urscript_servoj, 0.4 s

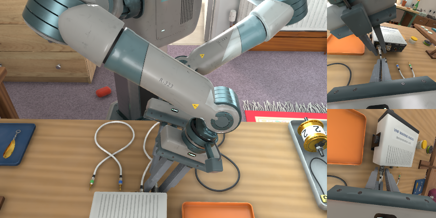R joints -56 141 37 98 104 -88 81, 566 -444 55, -23 -45 -87, -56 -67 49, 26. L joints 99 -17 -109 92 36 -44 111, 525 -410 50, 43 -70 -57, -65 -68 34, 4. Torso joints 470. Camera 880 -677 677, -56 46 -69, 63 78 0
servoj([-0.9739, 2.4613, 0.6497, 1.7058, 1.8098, -1.5332, 1.4155]) # right
rq_move(204) # right
servoj([1.7306, -0.2999, -1.8969, 1.6111, 0.6364, -0.7731, 1.9293]) # left
rq_move(247) # left
set_torso([0.470])

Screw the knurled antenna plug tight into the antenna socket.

servoj([-1.0919, 2.5558, 0.7031, 1.6114, 1.7804, -1.7375, 1.4251]) # right
servoj([1.7299, -0.3016, -1.8965, 1.6116, 0.6342, -0.7784, 1.9319]) # left
rq_move(255) # left
